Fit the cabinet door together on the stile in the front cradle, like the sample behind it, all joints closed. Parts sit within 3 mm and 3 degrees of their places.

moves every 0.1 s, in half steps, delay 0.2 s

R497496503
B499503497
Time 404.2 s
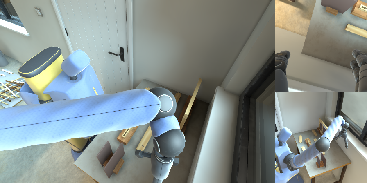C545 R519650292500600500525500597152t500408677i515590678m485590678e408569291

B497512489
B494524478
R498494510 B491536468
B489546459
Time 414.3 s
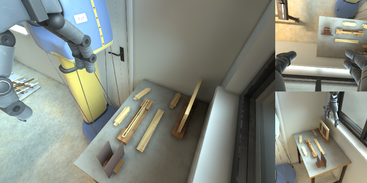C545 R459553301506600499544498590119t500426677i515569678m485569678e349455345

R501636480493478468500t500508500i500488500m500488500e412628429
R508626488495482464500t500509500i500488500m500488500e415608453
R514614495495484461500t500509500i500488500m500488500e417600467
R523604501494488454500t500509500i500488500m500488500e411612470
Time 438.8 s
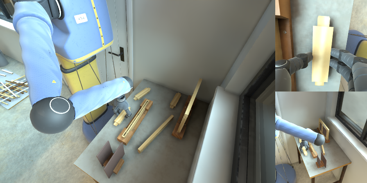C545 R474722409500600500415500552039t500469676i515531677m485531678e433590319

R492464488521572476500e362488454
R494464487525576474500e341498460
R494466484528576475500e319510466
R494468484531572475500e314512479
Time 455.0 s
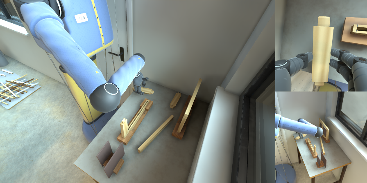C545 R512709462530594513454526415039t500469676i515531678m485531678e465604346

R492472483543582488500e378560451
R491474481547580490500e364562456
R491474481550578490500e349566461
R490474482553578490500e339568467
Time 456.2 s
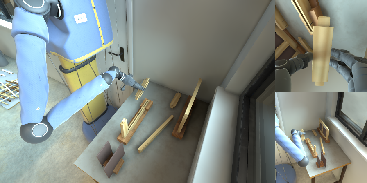C545 R508692449571569513454532583039t500469676i515531678m485531678e388641334

R490478471568562482500e402550553
R492478473569560481500i500483495e415544552
R492478473570560480500e424540553
R490480471572558478500e431534549
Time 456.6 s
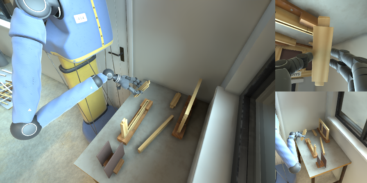C545 R506688443582557508499489599039t500469676i515531678m485531678e368651343

R490478471573556477500e438530548
R490480471575552476500e445524544
R492480470574550474500e451524541
R492482470575548473500e457522542
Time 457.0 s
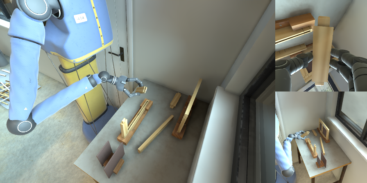C545 R504683436590544498531439573039t500469676i515531678m485531678e355658353

R492482470575546470500e461520540
R490484471577544469500e465518539
R492486470577542466500e469520541
R495488470577538463500e474520540
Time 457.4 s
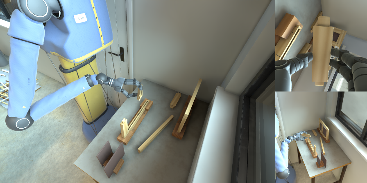C545 R502679428594531487533407516039t500469676i515531678m485531678e346662361

R495490470577536460500e478520541
R495492470577534460500e482520540
R493498468577532457500e485522543
R496502469577530455500e489524545
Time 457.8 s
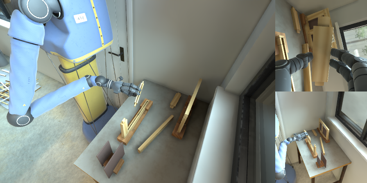C545 R501677420595518474505410456039t500469676i515531678m485531678e341666369

R499506472576528453500e496526547
R503512476573526453500e502526550
R507520481568522453500e507528553
R511530485552516462500e508524544
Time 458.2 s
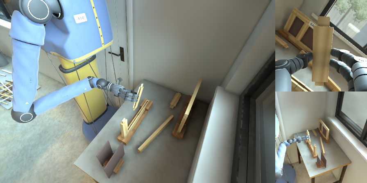C545 R499677413592507460468452418039t500469676i515531678m485531678e339671378

R513538491532510476500e511520530
R510530493516506488500e509510516
hold
hold
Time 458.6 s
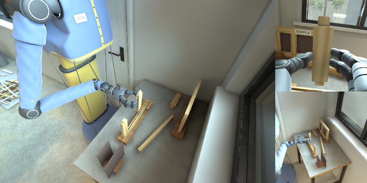C545 R501683408587499451451497413039t500469676i515531678m485531678e341676387

hold
hold
R500500503
R500510503501502501500
R500520503
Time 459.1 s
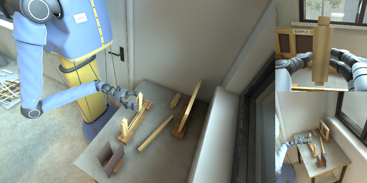C545 R502685408586499450450500414039t500469676i515531678m485531678e342677388

R500522503501502501500
R499520501
R500518503
R500516503
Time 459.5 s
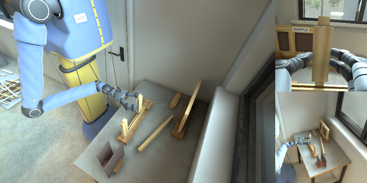C545 R502689408586500449449501414039t500469676i515531678m485531678e342677389

R500508503
hold
hold
hold
